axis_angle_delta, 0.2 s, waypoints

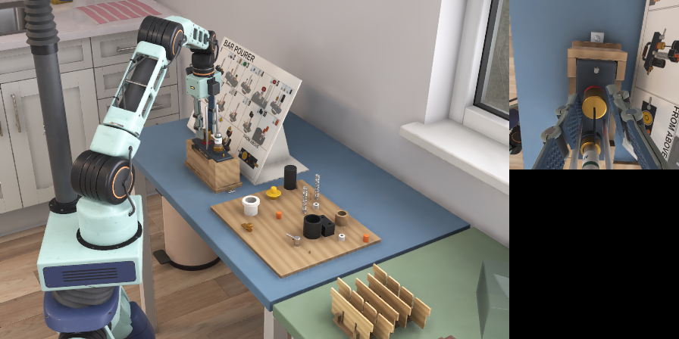R 289 543 132, 0 1 -100, 74 67 0, 35. Base. Camera 188 -1323 1001, 12 87 -48, 99 -13 1

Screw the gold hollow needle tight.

position: -0.1 -0.2 0.1; rotation: 0.00 0.00 1.00 23.5; gripper: 2.0
